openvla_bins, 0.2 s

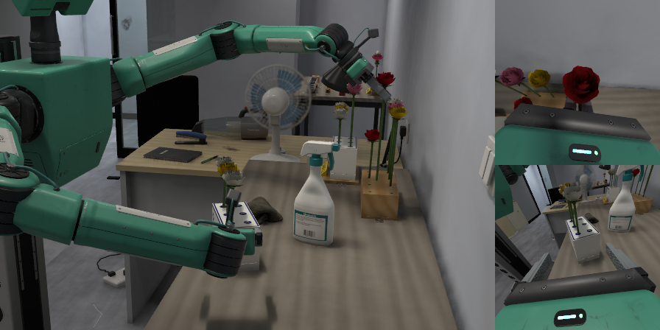R -41 143 1238, 1 -4 100, 100 0 -1, 110. L 372 -188 1592, 70 71 1, -27 28 -92, 5. Base. Camera 630, 1 -96 -29

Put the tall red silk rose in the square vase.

128 128 128 128 128 128 255 97 122 113 128 122 126 14 128 128 128
